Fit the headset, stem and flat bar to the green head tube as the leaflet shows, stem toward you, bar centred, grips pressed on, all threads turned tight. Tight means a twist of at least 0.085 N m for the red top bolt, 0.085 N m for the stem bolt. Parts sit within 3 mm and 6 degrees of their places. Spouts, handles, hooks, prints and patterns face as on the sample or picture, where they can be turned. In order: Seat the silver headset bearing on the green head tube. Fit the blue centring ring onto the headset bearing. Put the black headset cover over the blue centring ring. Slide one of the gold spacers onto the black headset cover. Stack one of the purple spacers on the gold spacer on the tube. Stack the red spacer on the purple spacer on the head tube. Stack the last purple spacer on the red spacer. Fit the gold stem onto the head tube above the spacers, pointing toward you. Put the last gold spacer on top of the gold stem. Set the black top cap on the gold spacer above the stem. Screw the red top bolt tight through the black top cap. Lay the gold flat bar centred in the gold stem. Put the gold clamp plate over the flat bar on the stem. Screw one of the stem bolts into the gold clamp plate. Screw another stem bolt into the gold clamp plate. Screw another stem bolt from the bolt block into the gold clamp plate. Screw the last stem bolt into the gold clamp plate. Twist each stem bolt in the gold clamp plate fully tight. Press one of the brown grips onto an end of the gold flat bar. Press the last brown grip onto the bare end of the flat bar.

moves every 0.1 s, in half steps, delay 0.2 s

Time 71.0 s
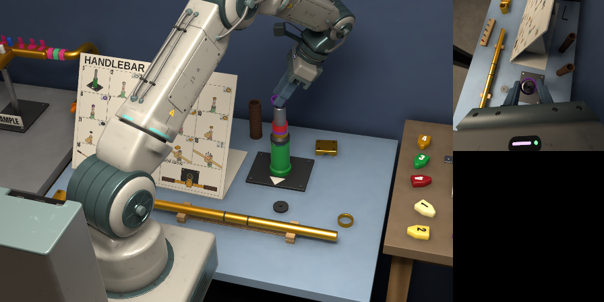C539 R514715560447585501502500600034e492622504

R500538500
R499552503
R499546503
R499536503
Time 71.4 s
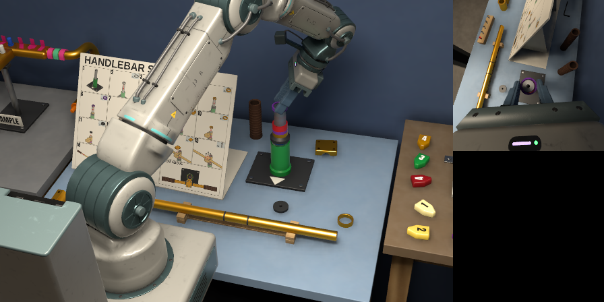C539 R514722560447585501502500600034e494626505

R499526503
R501520504
R501510504
hold
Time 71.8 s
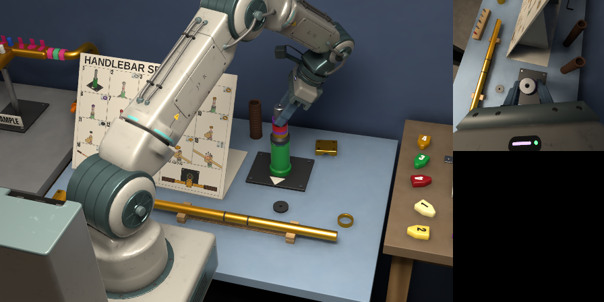C539 R514729560447585501502501600034e495629506

hold
R499504504502502499520
hold
R499504503500500500500
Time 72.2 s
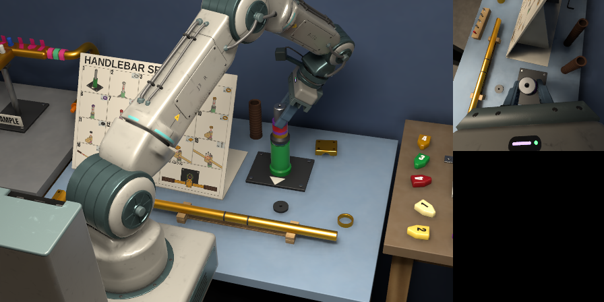C539 R514729560447585501502500600034e495630507

hold
hold
hold
hold
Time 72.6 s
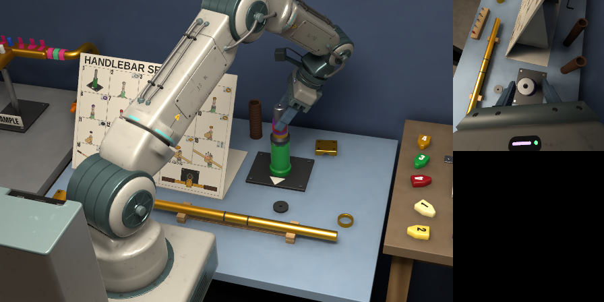C539 R514730560447585501502500600054e495630507

R502500499
R502496499
R502482499
R498462501
R496440499
R490426495501500497500
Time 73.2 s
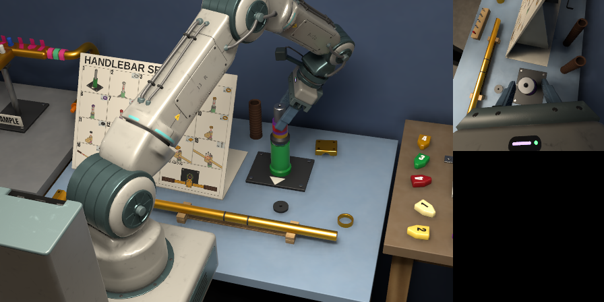C539 R514729560447585501503500600054e495629506

R468434479501502496500
R439448463499504492503
R413470449498506488500
R401484443499506485500
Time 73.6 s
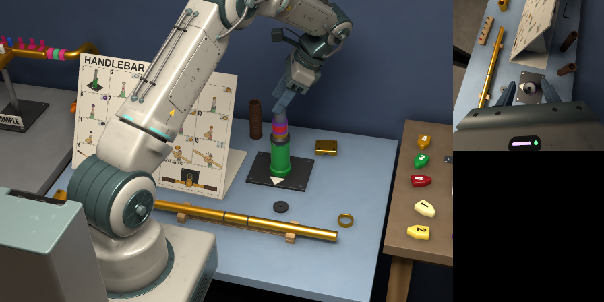C539 R512716558448586502503500600054e490619502

R393502445499508485500
R389514453499508485500
R384526463497506484500
R384532469497506484503
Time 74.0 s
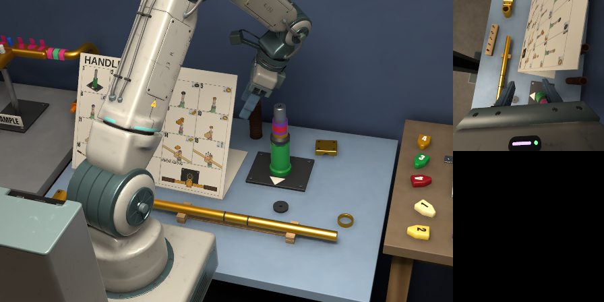C539 R492712547457590504508499600057e475601493

R384536476497508484500
R385540479497508486500
R385544484497506486500
R385546486497506486500
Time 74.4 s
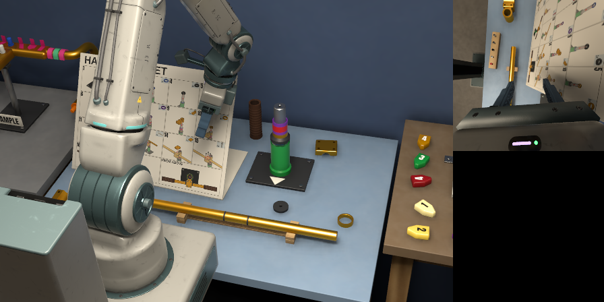C539 R468718541468595504513500599060e461594488

R386548488497506486500
R389548489497508486503
R392548492497508486500
R392548492497506486500
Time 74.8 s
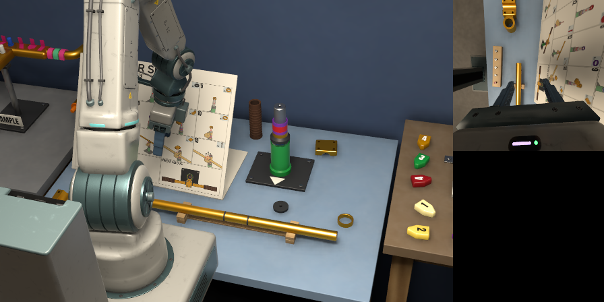C539 R445728537478598504518500598060e448594491

R396548493497506486500
R401548493498506488500
R407548493499506490500
R413550493497504491503
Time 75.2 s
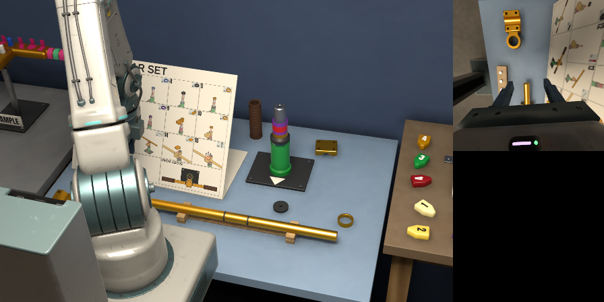C539 R422738535489599503523500597063e430599497

R422550494497504491500
R430550494497504491500
R448546496
R465542497499502496500
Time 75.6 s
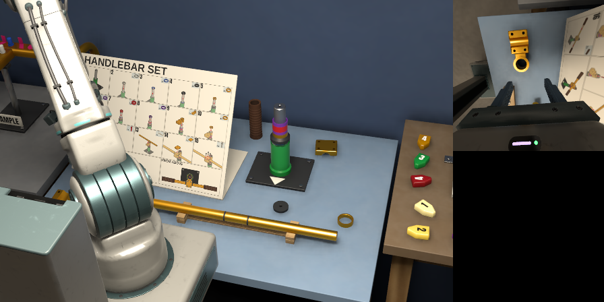C539 R403750534497600500527500596066e404610500

R485526499
R494510500
hold
hold
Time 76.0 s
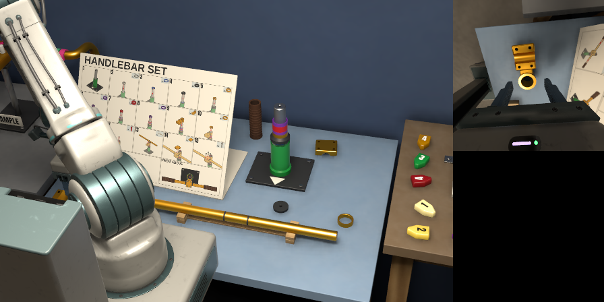C539 R396757533500600499528500596066e398615501

R503510497500498500500
R506522494
R506536494500498500500
R503542497
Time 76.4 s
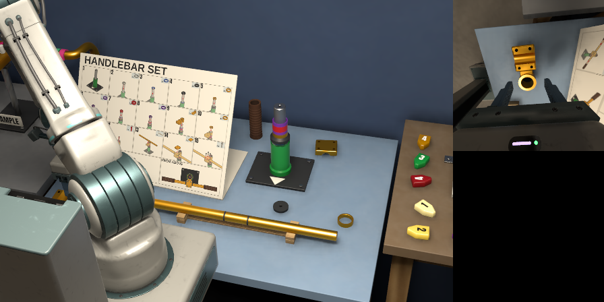C539 R396757533500600500528500596066e399616502

R501542497500498500500
R500532500
R501518502
R500506500
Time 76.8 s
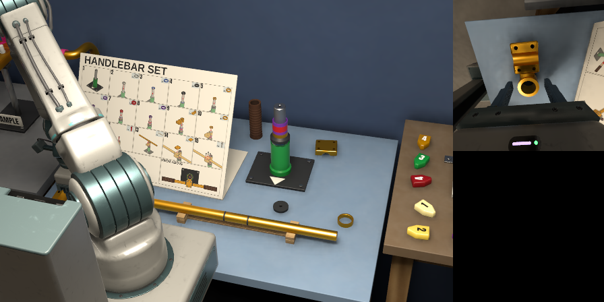C539 R397766532500600500526500596066e399623508

hold
hold
R500500500500500500460
R500500500500500500460
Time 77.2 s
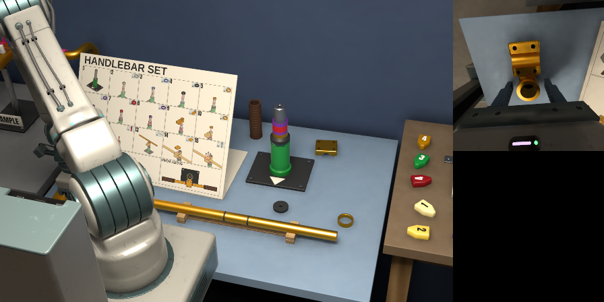C539 R397768532500600500526500597066e400624509

R500500500500500500460
R500498500500500500490
R500498500500500500490
R500498500502500499490
hold
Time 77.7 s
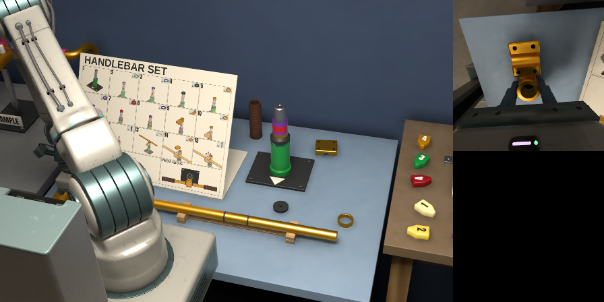C539 R397768532500600500526500597043e399624509

hold
hold
hold
hold
R512480504500496500500
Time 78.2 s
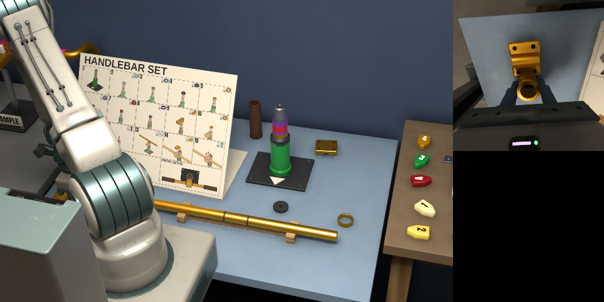C539 R397768532500600500526500597043e399624509

R528458508500488500500
R553436514501478502500
R578424518500468500500
R593420526498462501500
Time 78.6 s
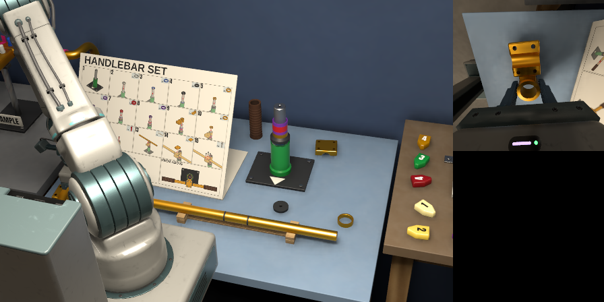C539 R402761533500600500518499598043e404617507

R597422526498458501500
R602426527500458500500
R604428526500456500500
R604428526500456500500
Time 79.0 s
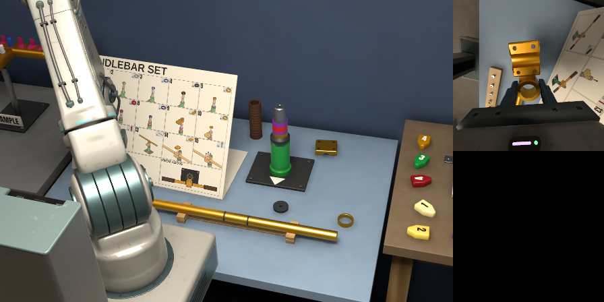C539 R422745539500600500489500599043e421605503

R604430528500456500500
R606430528500456500500
R606432528500456500500
R604432528500456500500
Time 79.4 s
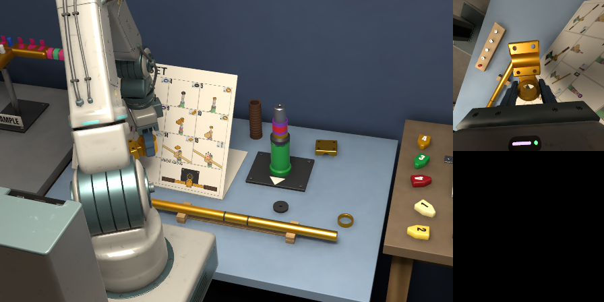C539 R444730545500600500458500591043e437597497

R603436529500456500500
R600436528500456500500
R599440526499458498500
R599442526499458498500
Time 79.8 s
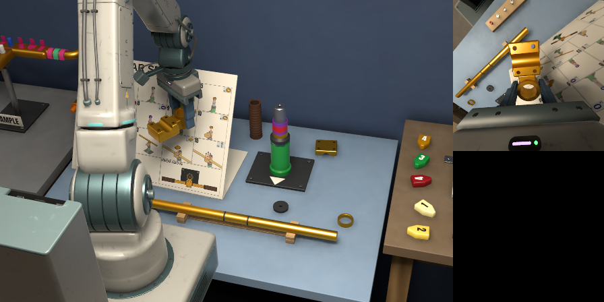C539 R465717551500600500431500573043e449594492

R597448526500458500500
R596452527500458500500
R593460526500460500500
R581476521500466500500
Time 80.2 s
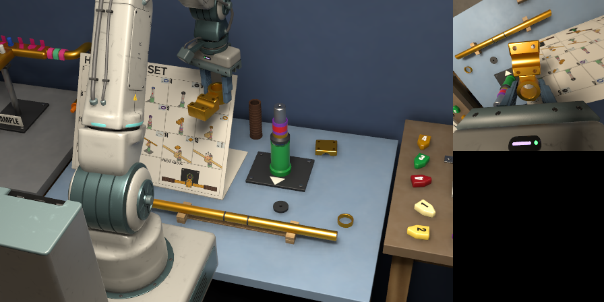C539 R486706556500600500413500549043e459594490

R565496516500472500500
R537516511500484500500
R514526504500494500500
R503520501
